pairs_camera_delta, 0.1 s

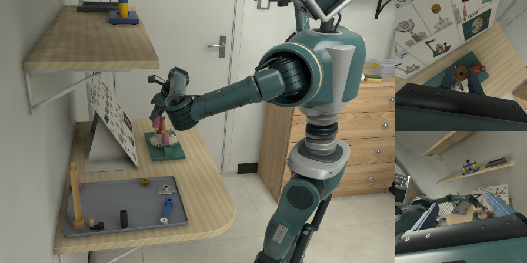R 279 -535 1526, -76 31 -57, -64 -24 73, 110. L -165 -61 1508, -46 65 61, 54 -34 77, 30. Base. Camera 729, 4 -90 -43

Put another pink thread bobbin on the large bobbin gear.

R: position x=+0 y=+0 z=+0 | L: position x=-1 y=+9 z=+3 grip=-30 | base forward=+0 left=+0 turn_left=+0.0
